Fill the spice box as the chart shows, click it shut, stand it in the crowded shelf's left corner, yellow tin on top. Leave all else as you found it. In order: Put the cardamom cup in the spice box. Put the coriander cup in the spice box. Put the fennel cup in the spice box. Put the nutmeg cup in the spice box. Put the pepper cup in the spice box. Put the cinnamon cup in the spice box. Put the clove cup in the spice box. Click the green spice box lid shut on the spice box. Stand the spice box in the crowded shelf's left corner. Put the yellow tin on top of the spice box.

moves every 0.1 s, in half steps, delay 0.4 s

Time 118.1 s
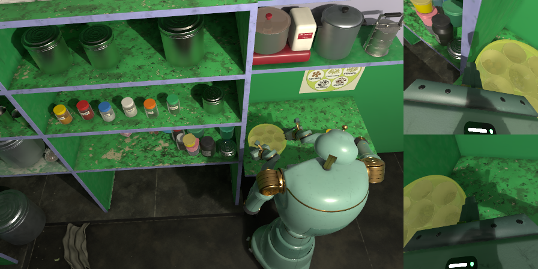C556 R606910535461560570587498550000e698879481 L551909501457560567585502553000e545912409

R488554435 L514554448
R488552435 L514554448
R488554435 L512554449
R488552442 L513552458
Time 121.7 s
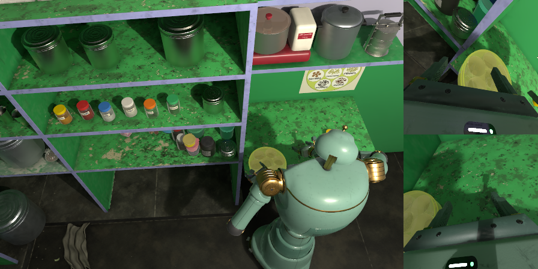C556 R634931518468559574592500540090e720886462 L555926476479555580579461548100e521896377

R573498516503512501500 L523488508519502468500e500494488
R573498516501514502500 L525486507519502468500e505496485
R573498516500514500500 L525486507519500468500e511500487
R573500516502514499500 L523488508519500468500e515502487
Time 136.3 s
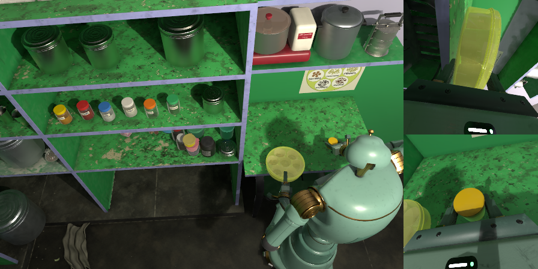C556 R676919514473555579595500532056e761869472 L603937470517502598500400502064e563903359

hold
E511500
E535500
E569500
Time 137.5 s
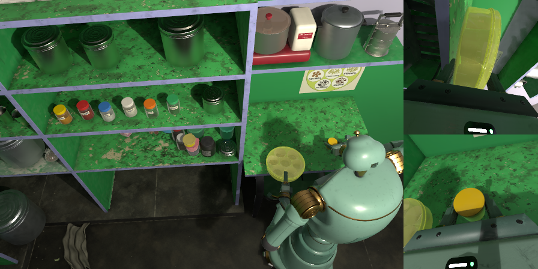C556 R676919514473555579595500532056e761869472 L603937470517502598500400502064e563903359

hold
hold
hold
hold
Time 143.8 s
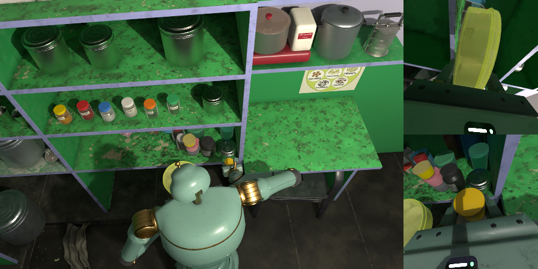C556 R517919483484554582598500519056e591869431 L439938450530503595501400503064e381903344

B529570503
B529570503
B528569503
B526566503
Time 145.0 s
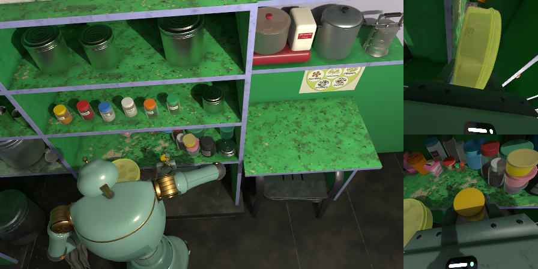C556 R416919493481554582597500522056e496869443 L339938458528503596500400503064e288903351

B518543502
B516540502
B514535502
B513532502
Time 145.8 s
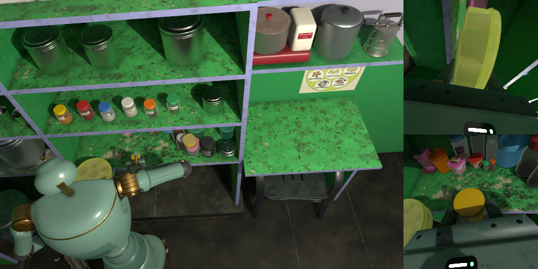C556 R372919497480554582597500524056e452869447 L295938460526503596500400503064e246903352

B505511500
B503507500
hold
hold
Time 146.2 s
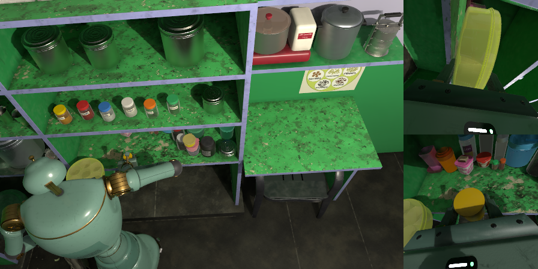C556 R360919498480554581597500524056e441869448 L284938461526503597500400503064e234903353

hold
hold
hold
L513506526500498500500
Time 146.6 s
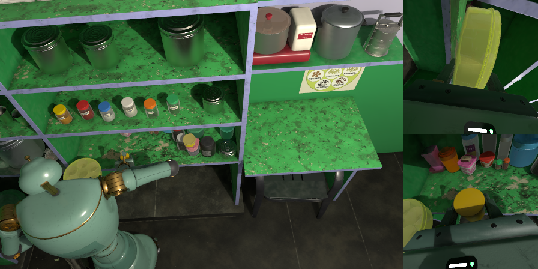C556 R356919498480554581597500524056e437869448 L280938461526503597500400503064e231903353

L527514553501496498500
L527516571506494499500
L521518579504494501500
L511518581504494501500
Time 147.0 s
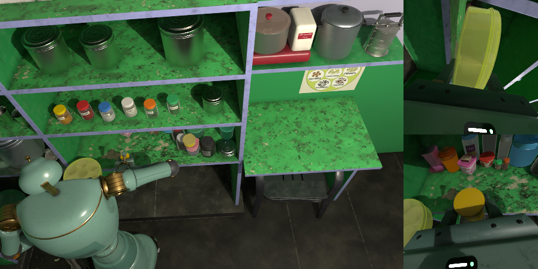C556 R356919498480554581597500524056e437869448 L280938461526503597500400503064e231903353

L502518579504494498500
L499518577504494498500
L499520574504494501500
L499528556
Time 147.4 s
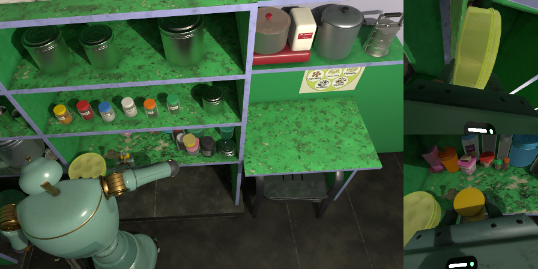C556 R356919498480554581597500524056e437869448 L285942475522503597501400503064e240909364

L498532534503498500500
L499532514
L500526503
L498514499
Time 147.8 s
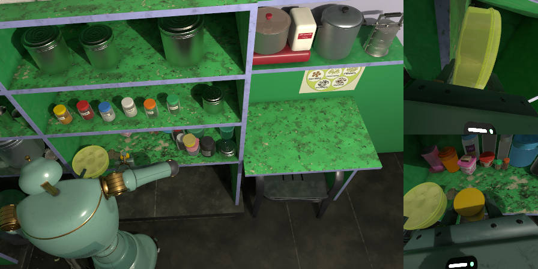C556 R356919498480554581597500524056e437869448 L286947491518501598500400501064e246910381

hold
hold
hold
hold
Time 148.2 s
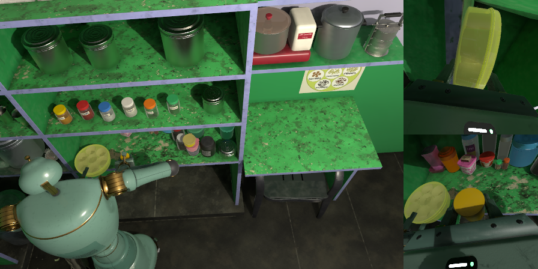C556 R356919498480554581597500524056e437869448 L286953496517499598500400499064e250909390

hold
hold
L498504499497498500532
hold
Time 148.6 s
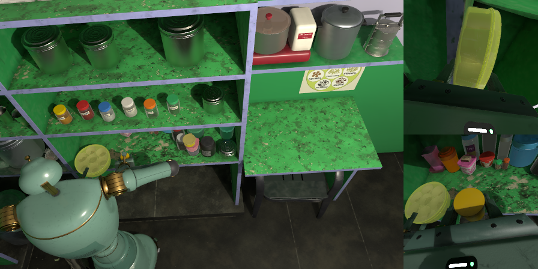C556 R356919498480554581597500524056e437869448 L286953496517499598500400499064e251909391

hold
hold
hold
hold
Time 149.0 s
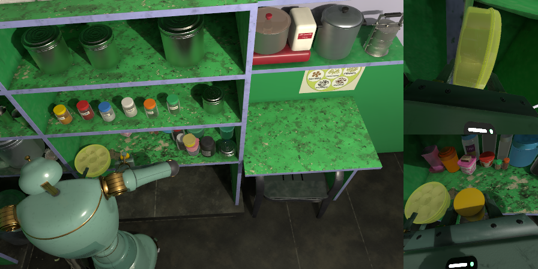C556 R356919498480554581597500524056e437869448 L286953496517499599500400499064e251909391

L501500496
L498498477
L491498457
L490496443
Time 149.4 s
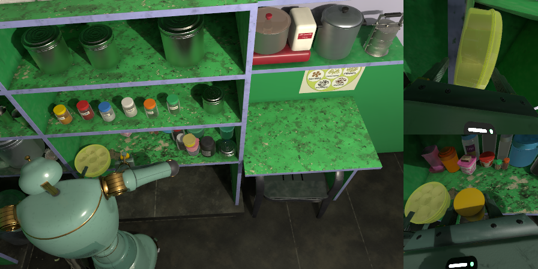C556 R356919498480554581597500524056e437869448 L285954496517500599500400500095e251909390

L490490443
L495466462e477502445
L501446483502502501500e484500453
L517450495
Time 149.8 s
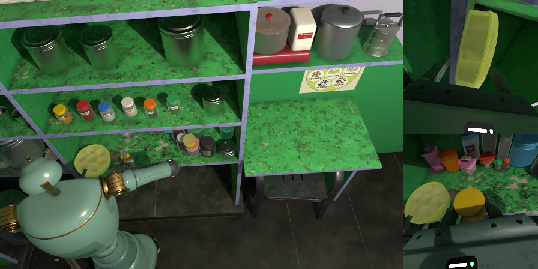C556 R356919498480554581597500524056e437869448 L284954490516500599500400500095e249910386

L533466501
L547482502501500498500
L549492504
L532498518
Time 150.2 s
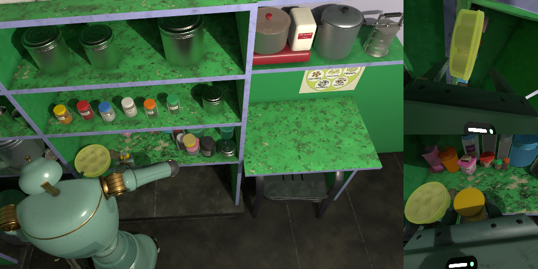C556 R356919498480554582597500524056e437869448 L284946483517500599500400500095e244911374

R496500499 L512500533
R472504503500496500500 L499500543
R445508507500490500500 L495500545
R418514508500486500500 L495500547
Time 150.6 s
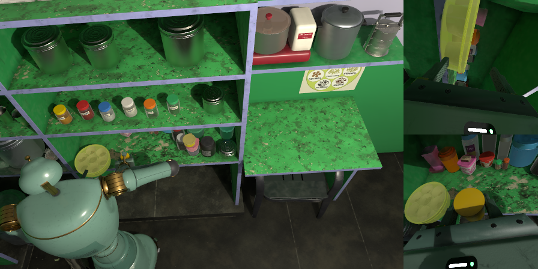C556 R356919498480554581597500524056e437869448 L292943484517500599500400500095e250912373

R403518509500484500500 L495498545
R394516509500482500500 L495498545
R394516509499480502500 L495500545
R395518512499482502500 L495500545
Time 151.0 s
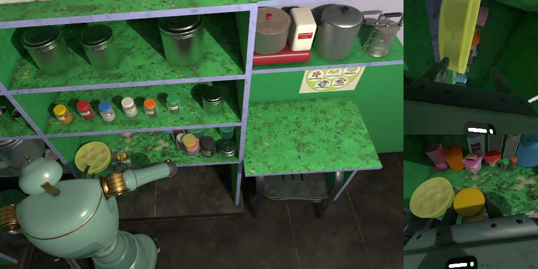C556 R349920499476554581596500528056e433873450 L293943493517500599500400500095e252911381

R398518518500482500500 L496500543
R405514528500484500500 L497498542
R413512540499488502500 L493498533
R427512552499492502500 L480498499
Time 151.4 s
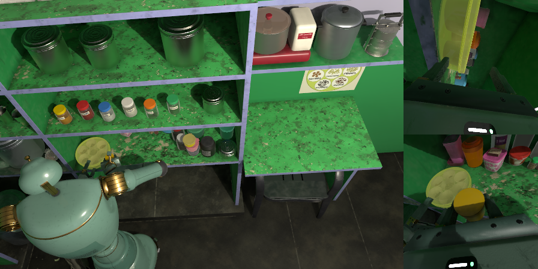C556 R329924500468555577592500539056e419883456 L292943502517500599500400500095e253910390

R438510563 L465496461
R447506568 L450494428
R455504571500498500500 L440490412e442510404
R458506574 L436492407
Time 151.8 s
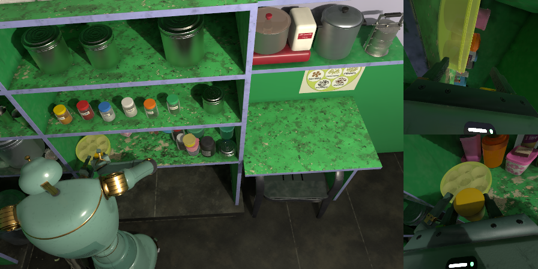C556 R307928508459555573587500549056e403888462 L291943510517500598500400500096e254907399

R459506575 L440492410
R458508574 L448492424
R459508572 L463492444
R466506560 L480496471
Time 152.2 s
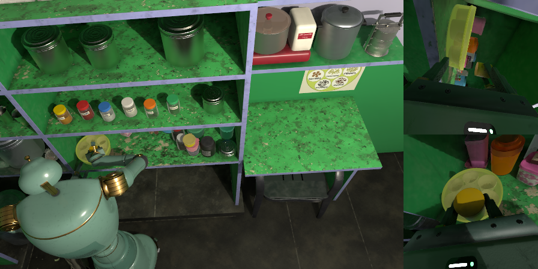C556 R296930523458555572586500550056e390886468 L280942495517501599500400501095e245909384

R475502549 L493498489
R489502527
hold
R503498500
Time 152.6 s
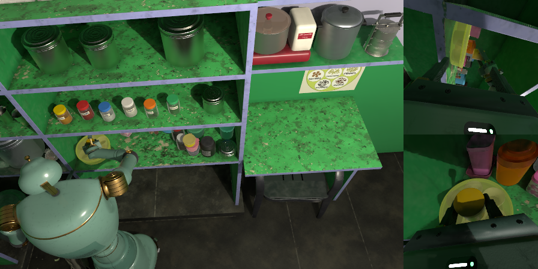C556 R287932538458555572586500551056e376882472 L270941481517500599500400500095e234907369

hold
hold
R500500500
R498508499
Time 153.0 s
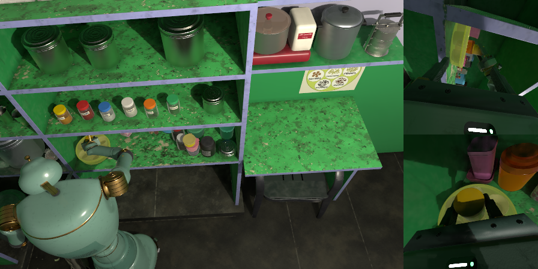C556 R284932543458555572586500551056e369879473 L270941481517500599500400500095e233907368

R495524496
R494538495
R494538498
R496532499
R500526497
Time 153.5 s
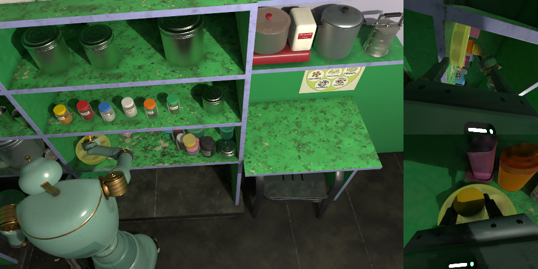C556 R284932543458555572586500550056e369879473 L270941481517500599500400500095e233907368

R501516498
hold
R503512497
hold
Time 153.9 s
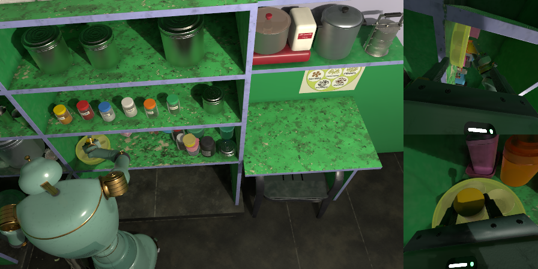C556 R283941543458555572586500551056e364882470 L270941481517500599500400500095e233907368

hold
R501510498497500500529
hold
hold
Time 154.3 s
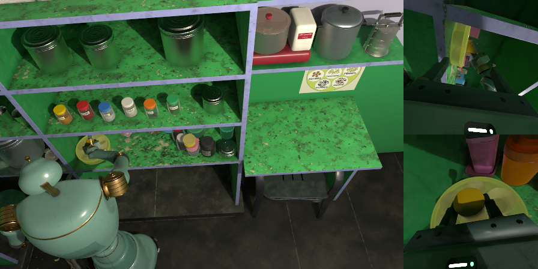C556 R283941543458554573586499551056e363882470 L270941480517500599500400500095e233906368

hold
hold
hold
R506492492
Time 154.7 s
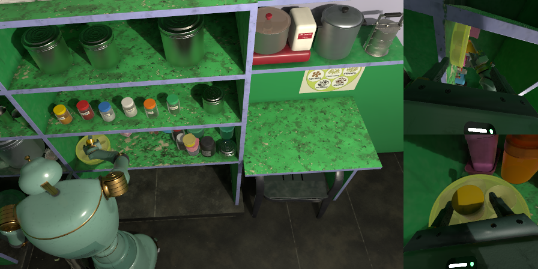C556 R283943543458555572586500550085e363883469 L270941481517500599500400500095e233907368

R516480474
R526468459
R530462450
R534464443
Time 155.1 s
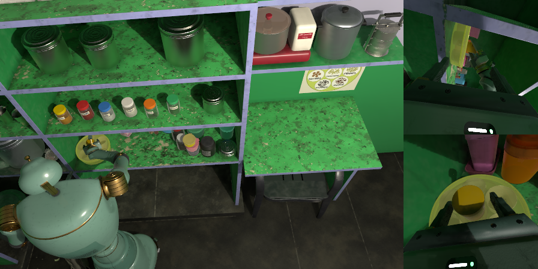C556 R283943543458555572586500551085e363883470 L270941481517500599500400500095e233907368

R537466435e569506494
R543472424e570508487
R550480417501500498500e569514479
R552484414
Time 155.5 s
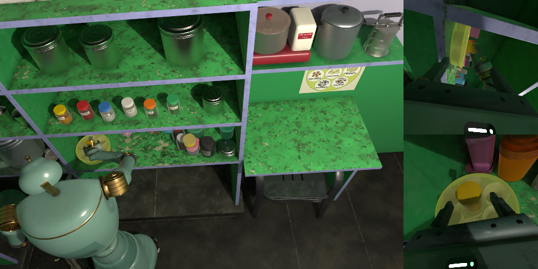C556 R287937535458555572586500550085e374884470 L270941481517500598500400500095e233907368

R552486411
R544486420
R535490438
R523494462
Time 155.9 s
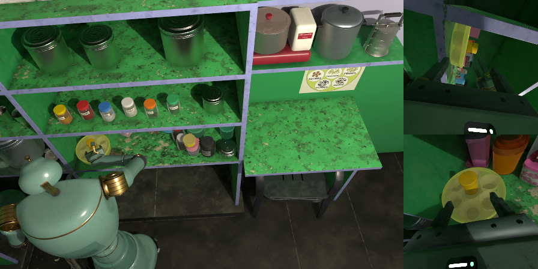C556 R296931520458555572586500551085e389886468 L270941481517500598500400500095e233906368

R511498483
hold
hold
hold
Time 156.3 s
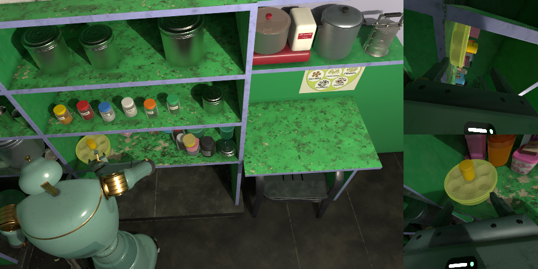C556 R306928503458555572586500551085e401889462 L270941481517500598500400500095e233907368

hold
hold
hold
hold
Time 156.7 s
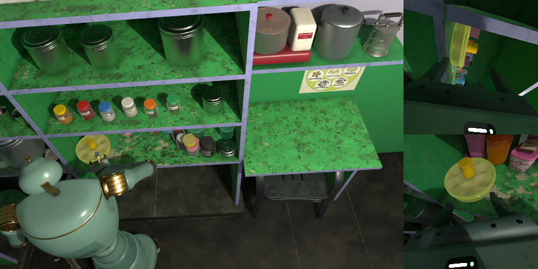C556 R307928501458555572586500550085e402889461 L270941481517500599500400500095e233907368

hold
hold
hold
hold
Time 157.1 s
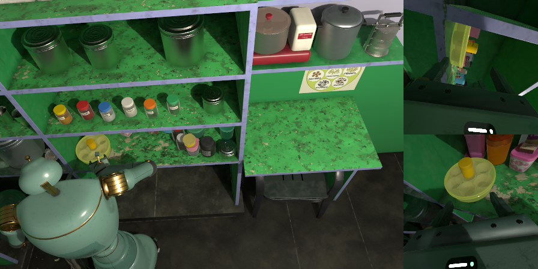C556 R307928501458555572586500550085e402889461 L270941481517500599500400500095e233907368

hold
hold
hold
hold
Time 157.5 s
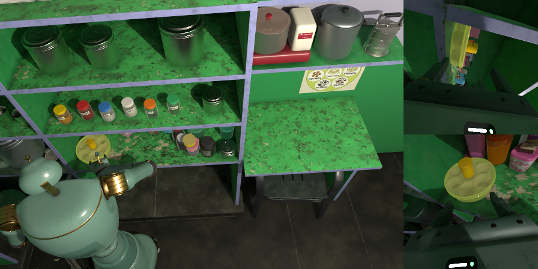C556 R307928501458555572586500550085e402889461 L270941481517500599500400500095e233907368

done
